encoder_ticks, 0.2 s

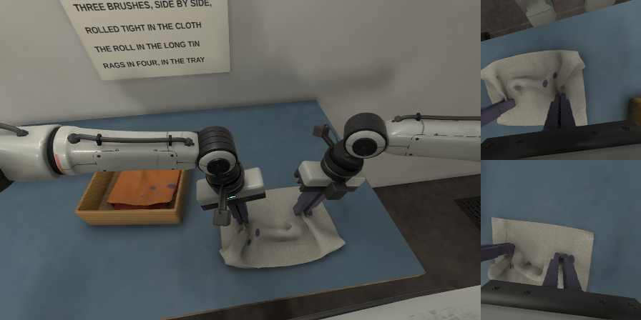R joints 79 62 -99 120 82 -66 60, 371 -212 16, 1 21 -98, -4 -98 -21, 10. L joints 82 10 -101 98 81 -69 -93, 375 -60 16, -1 -17 -98, 4 98 -17, 2. Torso joints 375. Base. Head -10 50. Camera 145 -13 519, 63 -11 -76, -18 -98 0
2944,2759,921,3414,2981,1297,2729,10,2983,2165,895,3162,2973,1267,988,2,375,0,0,2048,1933,2616

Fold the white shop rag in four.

2942,2758,919,3411,2979,1301,2727,8,2983,2191,893,3181,2971,1269,981,4,374,0,0,2048,1932,2616
